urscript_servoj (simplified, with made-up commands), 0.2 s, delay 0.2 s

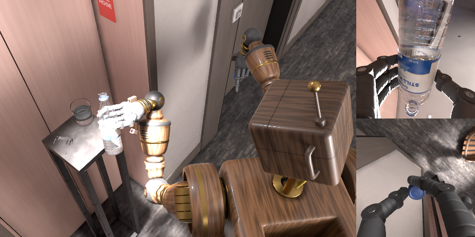R joints 74 -11 33 1 -103 -168, 760 -87 1190, 6 8 -100, -100 2 -6, 25, tips 0 -20 145, 23 -3 143, 0 23 146, -23 87 141. L joints 27 16 108 58 107 100, 370 473 1417, -65 68 35, -60 -74 30, 50, tips 0 35 144, 23 -32 147, 0 -32 147, -23 -33 146. Torso joints 905. Camera -302 346 2295, 60 -9 -79, -12 -99 2
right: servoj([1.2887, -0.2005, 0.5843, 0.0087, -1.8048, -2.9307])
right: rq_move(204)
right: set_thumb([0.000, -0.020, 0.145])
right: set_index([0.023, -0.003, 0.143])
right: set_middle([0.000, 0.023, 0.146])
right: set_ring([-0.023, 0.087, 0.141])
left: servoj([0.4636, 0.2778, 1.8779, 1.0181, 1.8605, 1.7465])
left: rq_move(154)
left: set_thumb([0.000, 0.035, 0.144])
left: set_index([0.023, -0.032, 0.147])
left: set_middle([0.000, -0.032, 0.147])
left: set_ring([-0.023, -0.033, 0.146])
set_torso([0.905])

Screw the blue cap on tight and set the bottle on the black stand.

right: servoj([1.2875, -0.2004, 0.5872, 0.0088, -1.8066, -2.9309])
right: rq_move(234)
right: set_thumb([0.000, -0.011, 0.141])
right: set_middle([0.000, 0.008, 0.141])
right: set_ring([-0.023, 0.088, 0.141])
left: servoj([0.5273, 0.2400, 1.7987, 0.6457, 1.9014, 1.6217])
left: rq_move(183)
left: set_thumb([0.000, 0.013, 0.139])
left: set_index([0.023, -0.019, 0.144])
left: set_middle([0.000, -0.019, 0.144])
left: set_ring([-0.023, -0.021, 0.144])
